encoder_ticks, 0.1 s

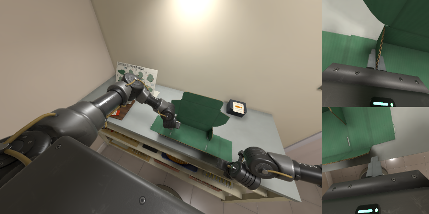R joints 70 36 -112 123 -61 -56 -11, 418 -214 905, 42 5 -90, 1 -100 -5, 0. L joints 78 15 -124 90 -41 -43 -21, 581 132 878, 55 0 -84, -1 -100 0, 2. Torso joints 879. Base. Camera 118 31 1575, 62 28 -74, 42 -91 0
2840,2455,779,3452,1353,1408,1920,0,2930,2217,642,3070,1578,1554,1806,2,879,0,0,2048

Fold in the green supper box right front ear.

2880,2308,717,3426,1217,1421,2161,0,2923,2216,642,3058,1585,1565,1795,0,878,0,0,2048
